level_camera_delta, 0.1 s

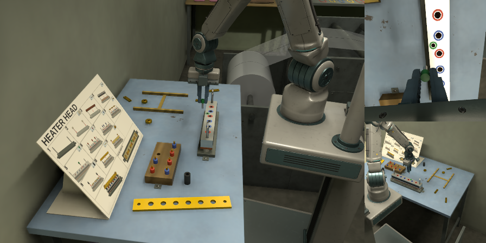R 75 554 1027, -1 100 -1, 99 1 -15, 13. Base. Camera 702, 0 54 84, 100 1 0

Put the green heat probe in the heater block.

R521519524500500500487 B500500500
